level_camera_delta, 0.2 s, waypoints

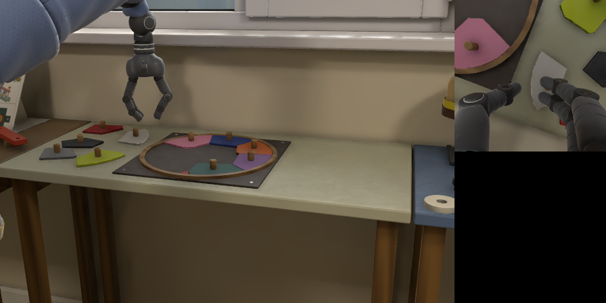R -242 379 1564, 0 100 0, -100 0 -4, 31, tips 0 -27 176, 15 26 178, -15 26 178. Base. Camera 455, -1 31 95, 100 2 0

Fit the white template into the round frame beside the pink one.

R468503515501498500501t500500500i500500500m500500500 B500500500
